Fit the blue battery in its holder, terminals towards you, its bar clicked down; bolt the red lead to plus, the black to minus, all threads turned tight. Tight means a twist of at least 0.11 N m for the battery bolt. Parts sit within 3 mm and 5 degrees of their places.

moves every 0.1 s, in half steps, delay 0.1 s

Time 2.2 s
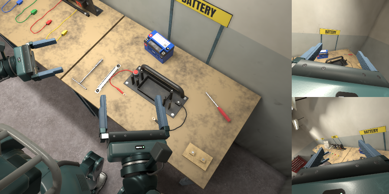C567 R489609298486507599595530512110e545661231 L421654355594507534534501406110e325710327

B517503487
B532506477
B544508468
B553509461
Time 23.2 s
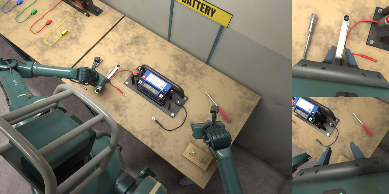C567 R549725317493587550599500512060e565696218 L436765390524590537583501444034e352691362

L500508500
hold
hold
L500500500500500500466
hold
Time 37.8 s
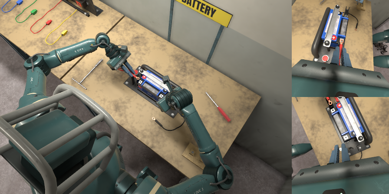C567 R506733352468589533573500568009e554709270 L475739382557570458440501420009e376702372

R426502594502466500500 L500500500
R430508590502466500500
R444518572502470500500
R458524554502474500500
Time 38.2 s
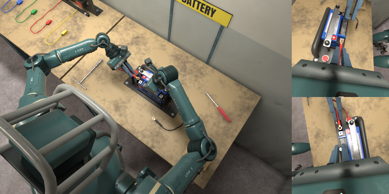C567 R491734370461589525554500584009e540704289 L475740382557570458440501420009e376702372

R476526532502482500500
R490524516500490500500
R500516504500496500500
R500506500
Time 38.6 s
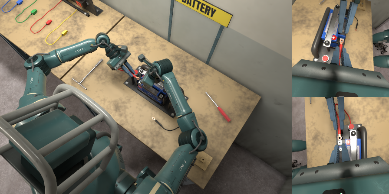C567 R488739374459589521545500589009e535704294 L475740382557570458440501420009e376702372

hold
hold
L504502496
L510504492
L512506488500502502500
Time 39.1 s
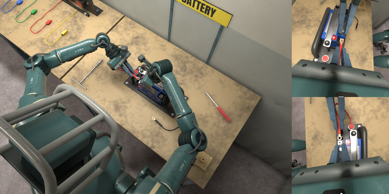C567 R488739374459589521545499589009e536704294 L476740382557570458440501420009e376702372

L512508488
L508510494
L502514498
L500514500
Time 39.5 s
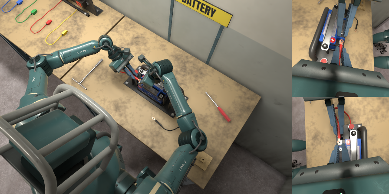C567 R488739374459589521545499589009e536704294 L478742380556571457440500420009e378703372

L500512500
L500510500e498494502
L500508498e498494502
Le498500500
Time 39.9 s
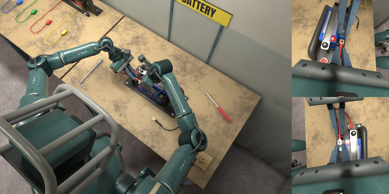C567 R488739374459589521545499589009e536704294 L478744380557570457440500420009e378703372

hold
hold
hold
R494502502
R488504506
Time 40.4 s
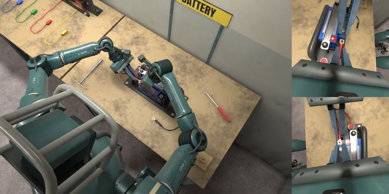C567 R488739374459589521545499589009e535704294 L478744380557570457440500420009e378703372

R480508510
R476510510
R480510508
R488508506
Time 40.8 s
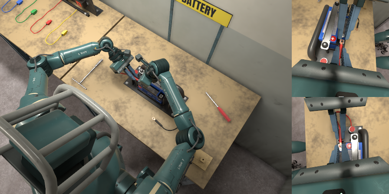C567 R483741376459589521545499589009e532704296 L478744380557570457440500420009e378703372

R494506502
R498504500
R500504500
R500506500
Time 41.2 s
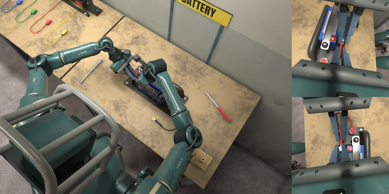C567 R482742377459589521545499589009e532705296 L478744380557570457440500420009e378703372

R500506500
R500506500
R500504500
R502504500
